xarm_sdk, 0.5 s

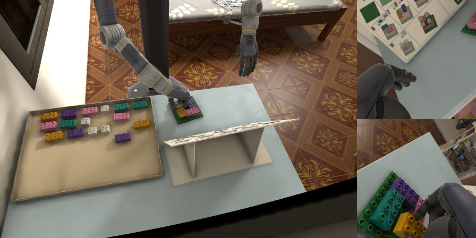R 486 130 53, 20 8 -98, -35 94 0, 14, tips 15 26 124, 15 66 126, 7 45 63, -10 42 56, -22 42 51. L 303 411 132, 0 0 -100, -100 0 0, 96, tips 15 12 123, 21 -106 124, 4 -106 125, -12 -107 122, -28 -104 102. Base. Camera 1063 81 836, -55 4 -84, 2 100 4
right.set_servo_cartesian([486.3, 129.7, 53.4, 179.8, 12.1, -159.6])
right.set_gripper_position(128)
right.move_thumb(14.9, 25.9, 124.2)
right.move_index(14.8, 65.7, 125.6)
right.move_middle(6.7, 44.9, 62.5)
right.move_ring(-10.0, 42.1, 56.2)
right.move_little(-21.8, 41.7, 51.1)
left.set_servo_cartesian([303.2, 410.9, 132.0, 179.8, 0.1, -89.9])
left.set_gripper_position(850)
left.move_thumb(15.0, 12.2, 123.0)
left.move_index(21.1, -106.0, 124.1)
left.move_middle(3.8, -106.3, 125.3)
left.move_ring(-12.5, -106.9, 121.5)
left.move_little(-28.1, -104.4, 102.2)
base.move(0.0, 0.0, 0.0)

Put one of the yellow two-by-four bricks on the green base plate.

right.set_servo_cartesian([483.3, 131.5, 36.7, 179.8, 12.2, -159.6])
right.set_gripper_position(4)
right.move_thumb(18.5, 59.3, 111.2)
right.move_index(20.9, 32.3, 111.4)
right.move_middle(6.6, 44.4, 63.2)
right.move_ring(-10.5, 41.6, 56.7)
right.move_little(-21.3, 41.3, 51.4)
left.set_servo_cartesian([303.1, 410.7, 132.2, 179.8, 0.2, -89.9])
left.move_thumb(15.0, 12.0, 123.1)
left.move_index(21.1, -105.7, 124.2)
left.move_middle(3.8, -106.2, 125.4)
left.move_ring(-12.6, -106.9, 121.5)
